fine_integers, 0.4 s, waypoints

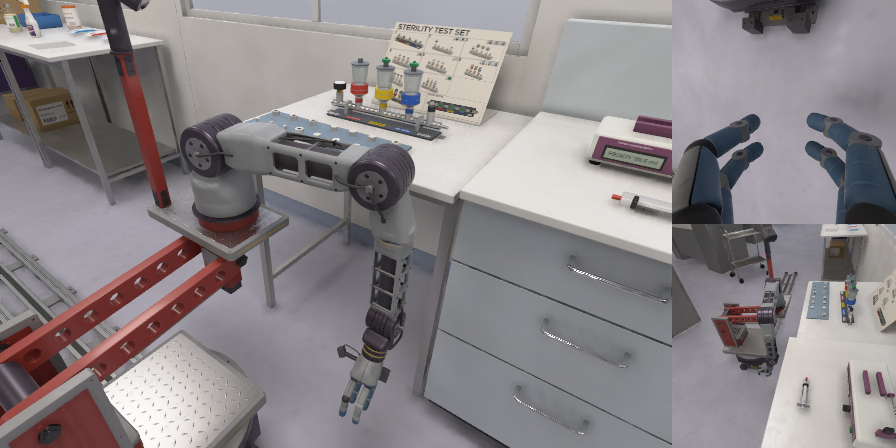R 266 -454 364, -47 1 -88, 87 18 -46, 51, tips 18 -34 147, 18 33 146, -18 33 147, -18 -33 147. Base. Camera -240 -769 1316, 67 50 -55, 60 -80 0
26607,-45414,36427,-17524,-20863,4263,5097,1845,-3357,14652,1842,3339,14635,-1842,3302,14667,-1842,-3323,14669,0,0,0

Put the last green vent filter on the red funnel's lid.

26364,-45460,26562,-17532,-20870,4270,5071,1845,-3344,14690,1842,3325,14672,-1842,3333,14700,-1842,-3332,14663,1,-3,0
